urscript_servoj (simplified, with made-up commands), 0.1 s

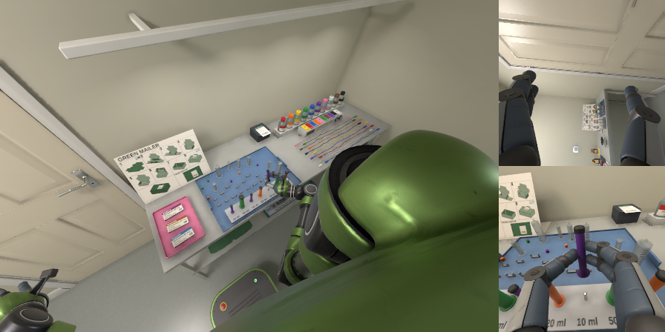R joints 57 -9 95 78 -98 5, 472 -416 152, 97 1 -25, 1 -100 0, 7, tips 0 -12 144, 12 11 146, -12 11 146. L joints 34 -12 142 0 -80 0, 467 483 388, 83 56 0, 0 0 -100, 126, tips 0 75 145, 12 -74 147, -12 -74 147. Torso joints 750. Base. Head -33 52. Camera 95 -41 899, 52 -34 -78, -55 -84 0
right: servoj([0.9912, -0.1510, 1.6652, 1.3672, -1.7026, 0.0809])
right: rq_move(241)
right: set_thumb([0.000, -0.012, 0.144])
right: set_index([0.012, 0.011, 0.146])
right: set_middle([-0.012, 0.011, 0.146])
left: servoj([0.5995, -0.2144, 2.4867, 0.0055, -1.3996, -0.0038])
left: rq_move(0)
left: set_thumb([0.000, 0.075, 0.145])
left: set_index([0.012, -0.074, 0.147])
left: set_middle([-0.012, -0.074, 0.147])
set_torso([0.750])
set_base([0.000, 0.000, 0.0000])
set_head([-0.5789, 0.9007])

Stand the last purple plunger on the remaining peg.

right: servoj([1.0582, -0.1436, 1.4640, 1.4815, -1.7517, -0.2264])
right: rq_move(255)
right: set_thumb([0.000, 0.004, 0.137])
right: set_index([0.012, -0.003, 0.140])
right: set_middle([-0.012, -0.004, 0.140])
